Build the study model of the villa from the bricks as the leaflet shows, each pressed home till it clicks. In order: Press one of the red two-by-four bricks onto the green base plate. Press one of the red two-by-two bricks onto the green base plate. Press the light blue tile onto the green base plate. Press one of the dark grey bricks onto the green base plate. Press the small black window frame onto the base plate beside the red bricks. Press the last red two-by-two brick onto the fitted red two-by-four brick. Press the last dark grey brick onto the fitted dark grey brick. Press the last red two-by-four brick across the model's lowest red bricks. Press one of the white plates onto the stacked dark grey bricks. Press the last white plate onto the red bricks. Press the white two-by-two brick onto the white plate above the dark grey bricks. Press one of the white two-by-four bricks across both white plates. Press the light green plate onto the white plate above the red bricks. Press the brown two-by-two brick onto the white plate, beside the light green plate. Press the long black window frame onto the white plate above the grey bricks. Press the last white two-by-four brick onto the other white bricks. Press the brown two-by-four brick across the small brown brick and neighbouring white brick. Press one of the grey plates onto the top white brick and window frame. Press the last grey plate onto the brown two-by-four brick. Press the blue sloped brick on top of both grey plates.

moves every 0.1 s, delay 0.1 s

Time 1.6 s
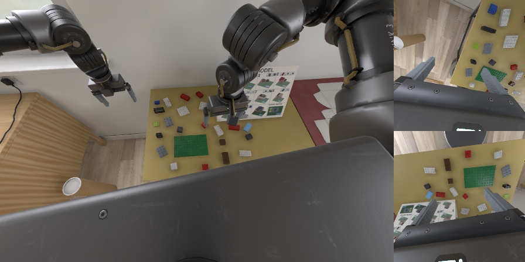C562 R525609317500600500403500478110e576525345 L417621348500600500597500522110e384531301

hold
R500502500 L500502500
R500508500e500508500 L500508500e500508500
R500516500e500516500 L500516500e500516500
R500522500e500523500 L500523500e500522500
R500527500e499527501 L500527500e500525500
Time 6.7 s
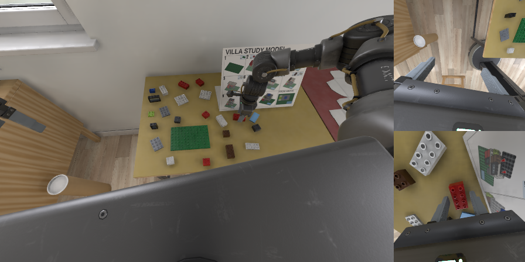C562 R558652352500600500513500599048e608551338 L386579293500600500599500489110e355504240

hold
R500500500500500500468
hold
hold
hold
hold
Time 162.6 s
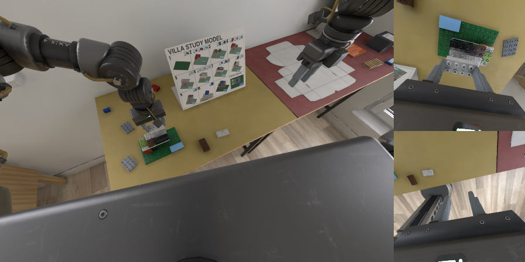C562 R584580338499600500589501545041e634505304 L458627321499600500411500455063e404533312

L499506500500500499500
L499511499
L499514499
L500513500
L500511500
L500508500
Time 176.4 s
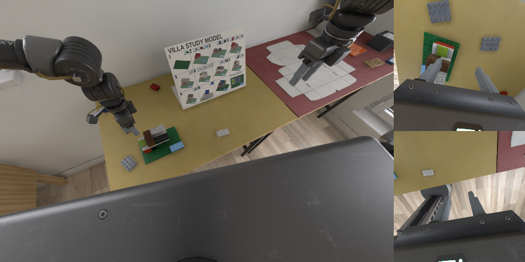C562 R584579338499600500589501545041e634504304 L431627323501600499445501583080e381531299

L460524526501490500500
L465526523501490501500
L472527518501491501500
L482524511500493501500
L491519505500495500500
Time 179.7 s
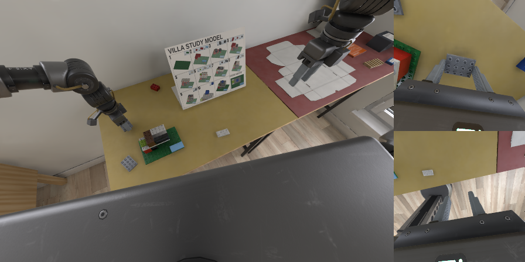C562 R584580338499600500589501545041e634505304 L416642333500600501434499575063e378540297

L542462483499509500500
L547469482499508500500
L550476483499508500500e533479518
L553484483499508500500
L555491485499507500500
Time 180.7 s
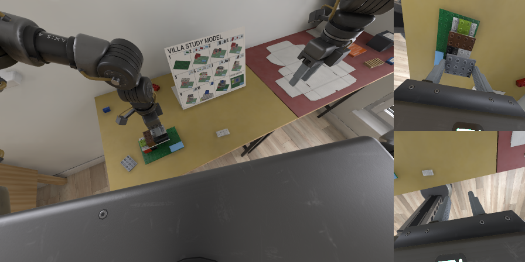C562 R583579338499600500589501545041e633504304 L461626318499600500454499589063e407531313

hold
hold
L500499500
hold
hold
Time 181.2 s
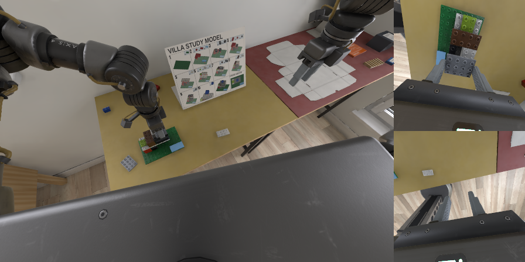C562 R584579338499600500589501545041e634504304 L462628318500600501455499589063e408532313

L499503500
L499506501499501500500
L499508501
L500506500500500500500
L500505500
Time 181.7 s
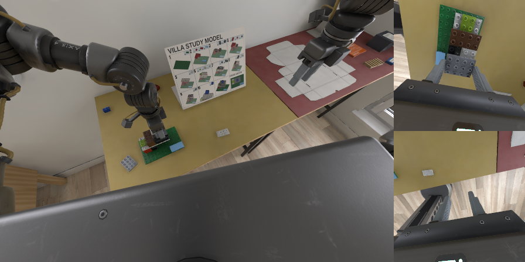C562 R584579338499600500589501545041e634504304 L462630318500600500455500590063e408534314

L500504500
hold
hold
L500500499
hold
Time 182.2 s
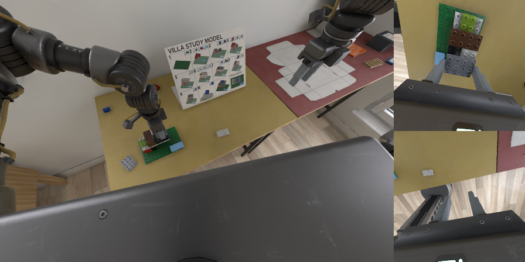C562 R584579338499600500589501545041e634504304 L462631318500600500455500589063e408535314

hold
L499500500
L500501500
L500502500
L500504500
L500507500
L500509500
L500512500
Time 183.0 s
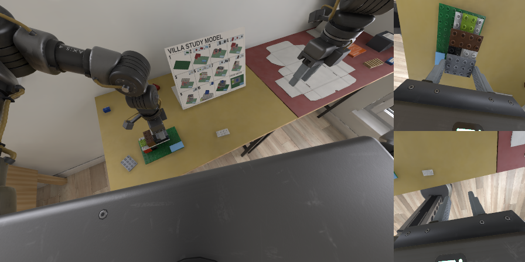C562 R584579338499600500589501545041e634505304 L462632319500600500455500589063e408536314

hold
hold
hold
hold
L500504500
L500501499499500500511
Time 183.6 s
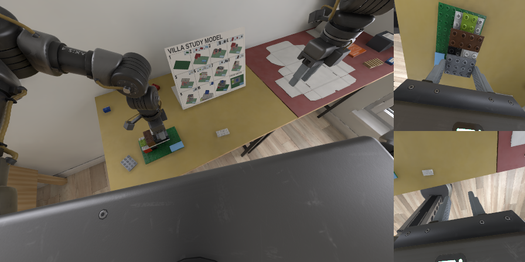C562 R584579338499600500589501545041e634505304 L462633319500600500455499589063e408536315

hold
L500500499
hold
L500499500
hold
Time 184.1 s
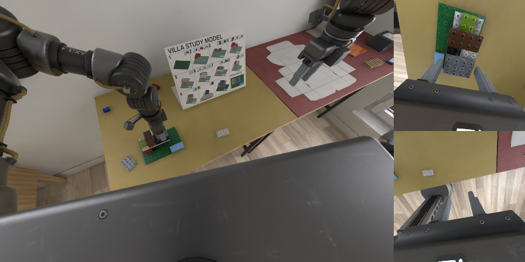C562 R584579338499600500589501545041e634504304 L462633318499600500455500589074e408536314

hold
hold
L499487500501499499500
L497474498501498499500
L488471491501495500500e486476491
L478478482500491500506e477479487
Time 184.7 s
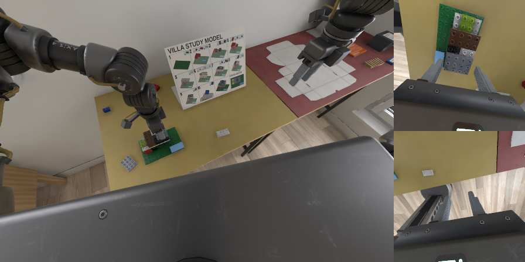C562 R584579338499600499589501545041e634504304 L461626318500600501453500588074e405530312

L465490475500488500500e466489483
L457500470499487500500e459499480
L454509468499487500500e456507478
L456515469499488500500
L460522469500489500500
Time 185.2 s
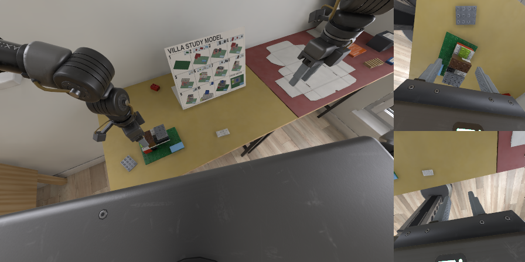C562 R584579338499600500589501545041e634504304 L442624303501600500435500576080e385530301

L464528470500489500500
L470533474500490500500
L476533479499491500500
L484528486499493501500
L493520494500496501500
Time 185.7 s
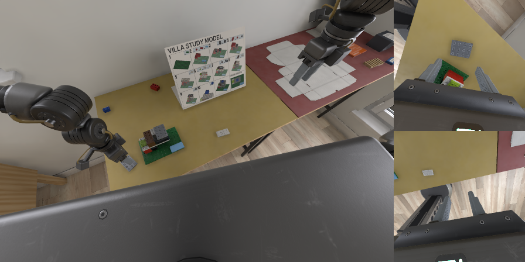C562 R584579338499600500589501545041e634504304 L426639290501600500423501563080e371545291

L498511498501498500500
hold
L500500500500500500500
hold
L500500500
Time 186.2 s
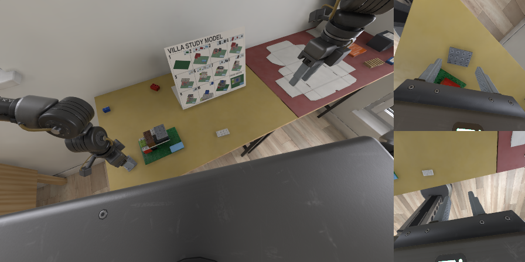C562 R584579338499600500589501545041e634504304 L425643289500600500421500561080e370548291

L500506499
L499516498e502511500
L498523497500501501500
L498523498
L499518499
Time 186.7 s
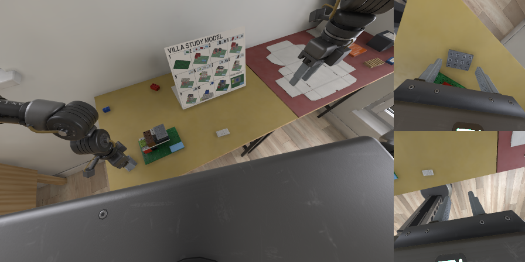C562 R584579338499600500589501545041e634504304 L425650288500600500422500562080e371554291

L500511500
L501505500
hold
hold
L500500500500500500468
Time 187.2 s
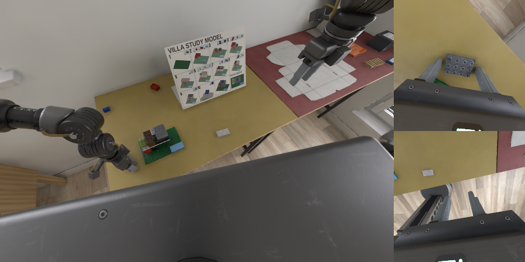C562 R584579338499600500589501545041e634504304 L425654288500600500422499562080e371557291

hold
hold
hold
hold
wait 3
L500485500500501499500
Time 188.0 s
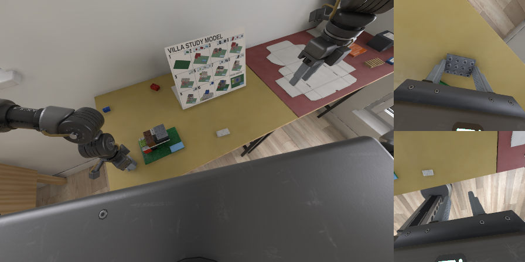C562 R584579338499600500589501545041e634504304 L425654288500600500422499562063e371557291

L502468501499503499500
L509456507499507500500
L518453514500511500500
L527454521500514500500e528455521
L532458524499514500500
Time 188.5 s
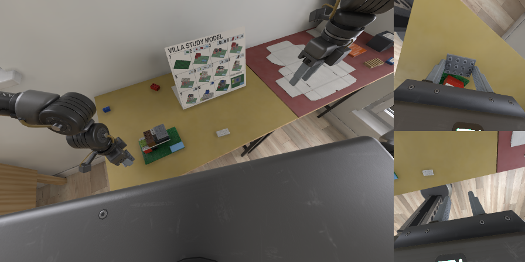C562 R584579338499600500589501545041e634504304 L430636292501600500429500571063e376539296

L536464528499514500500
L537471530500514500500
L535484532500513500500
L530498531500511500500
L519510522500509499500
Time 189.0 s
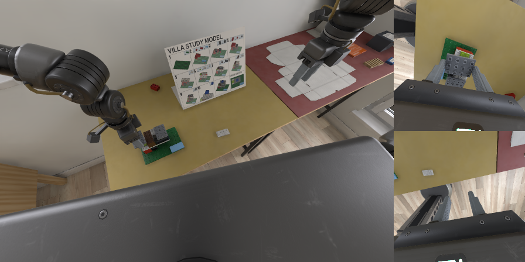C562 R584579338499600500589501545041e634504304 L447622308500600499449501586063e394528306

L508515511501506499500
L502511503501503499500
L500504500501501500500e502499501
hold
L500500500
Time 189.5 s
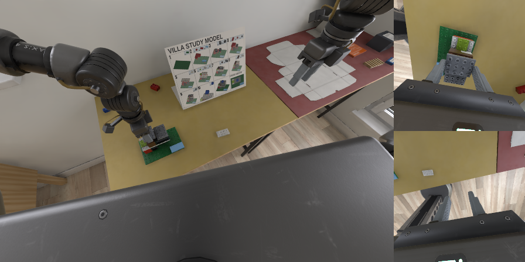C562 R584579338499600500589501545041e634504304 L451626312501600500455500590063e397531308

hold
L500501500
L500504500
L501506500
L501506500
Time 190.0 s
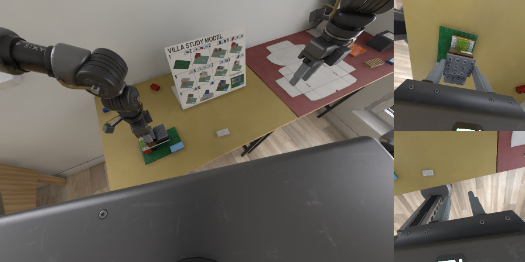C562 R584579338499600500589501545041e634504304 L451627312500600500455500589063e397532309

L500506500
L500506500
L500505500
L502503501
hold
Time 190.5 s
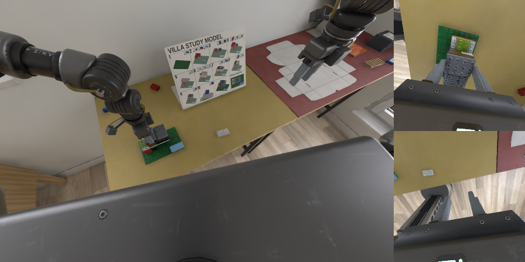C562 R584579338499600500589501545041e634504304 L451630312500600500455500590063e397534309

L502501501
L500502500
L500501500
hold
hold
